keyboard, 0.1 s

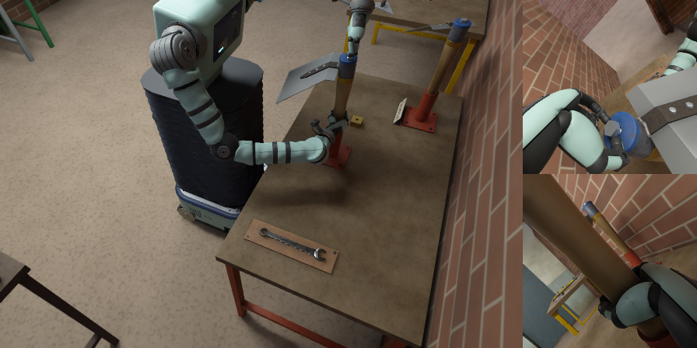R 235 812 928, -5 0 100, 100 0 5, 0, tips 14 39 101, 18 48 103, 5 38 103. L 239 575 889, 1 100 0, 16 -1 99, 13, tips 15 -22 90, 14 -57 92, 6 -38 53. Base. Camera 1657, -2 78 62, 100 3 0

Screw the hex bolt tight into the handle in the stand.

L> w1 q11 middle 0 1 4
